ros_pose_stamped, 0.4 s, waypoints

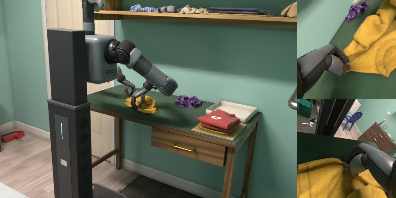R 387 -100 16, 2 0 -100, -71 70 -1, 0, tips 17 44 120, 25 58 124, 6 58 123, -13 56 121. L 555 94 17, 2 0 -100, -80 61 -1, 0, tips 18 -44 120, 25 -59 124, 6 -58 123, -13 -55 121. Base. Camera -1134 -1156 637, 80 52 -29, 55 -84 3
right_pose: {position: {x: 0.3867, y: -0.1001, z: 0.0162}, orientation: {x: -0.386, y: 0.923, z: -0.004, w: 0.007}}
right_gripper: {position: 0.0000}
right_thumb: {thumb_x: 0.0172, thumb_y: 0.0437, thumb_z: 0.1202}
right_index: {index_x: 0.0245, index_y: 0.0582, index_z: 0.1237}
right_middle: {middle_x: 0.0056, middle_y: 0.0583, middle_z: 0.1233}
right_ring: {ring_x: -0.0134, ring_y: 0.0559, ring_z: 0.1209}
left_pose: {position: {x: 0.5553, y: 0.0944, z: 0.0170}, orientation: {x: -0.444, y: 0.896, z: -0.005, w: 0.007}}
left_gripper: {position: 0.0000}
left_thumb: {thumb_x: 0.0176, thumb_y: -0.0437, thumb_z: 0.1203}
left_index: {index_x: 0.0246, index_y: -0.0588, index_z: 0.1241}
left_middle: {middle_x: 0.0056, middle_y: -0.0583, middle_z: 0.1234}
left_ring: {ring_x: -0.0133, ring_y: -0.0551, ring_z: 0.1210}
base: {forward: 0.0000, left: 0.0000, turn_left: 0.000}

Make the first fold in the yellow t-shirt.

right_pose: {position: {x: 0.3865, y: -0.0984, z: 0.0268}, orientation: {x: -0.384, y: 0.924, z: -0.004, w: 0.007}}
right_thumb: {thumb_x: 0.0203, thumb_y: 0.0628, thumb_z: 0.1108}
right_index: {index_x: 0.0236, index_y: 0.0438, index_z: 0.1179}
right_middle: {middle_x: 0.0056, middle_y: 0.0518, middle_z: 0.1207}
right_ring: {ring_x: -0.0135, ring_y: 0.0548, ring_z: 0.1209}
left_pose: {position: {x: 0.5550, y: 0.0968, z: 0.0255}, orientation: {x: -0.438, y: 0.899, z: 0.000, w: 0.003}}
left_thumb: {thumb_x: 0.0206, thumb_y: -0.0638, thumb_z: 0.1103}
left_index: {index_x: 0.0236, index_y: -0.0418, index_z: 0.1171}
left_middle: {middle_x: 0.0056, middle_y: -0.0509, middle_z: 0.1205}
left_ring: {ring_x: -0.0132, ring_y: -0.0535, ring_z: 0.1210}
base: {forward: 0.0000, left: 0.0001, turn_left: 0.000}
